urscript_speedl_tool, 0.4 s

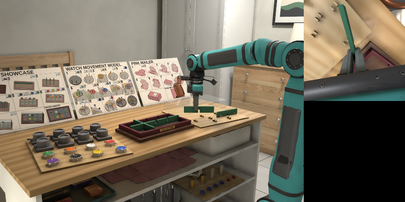R 221 394 1499, 1 100 0, 0 0 -100, 7. Base. Camera 485, 0 23 97, 100 -1 0

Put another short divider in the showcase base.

speedl(in_tool([-0.242, 0.117, -0.001, 0.01, 0.01, 1.06]), a=5)
rq_move(255)
set_base([0.000, 0.000, 0.000])
